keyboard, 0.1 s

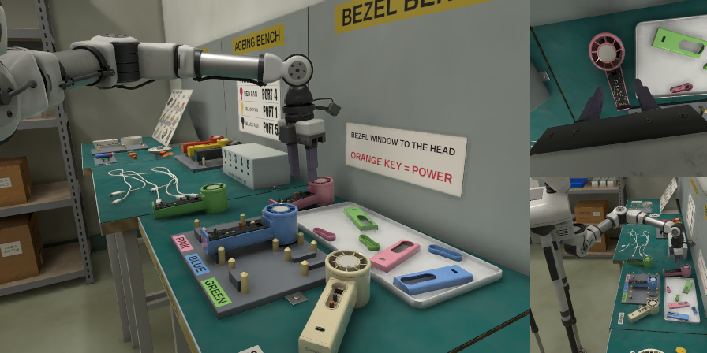R 79 203 787, 6 100 2, 53 -1 -85, 52. Base. Camera 290, -1 26 97, 100 4 0

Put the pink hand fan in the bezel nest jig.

> d1 w2
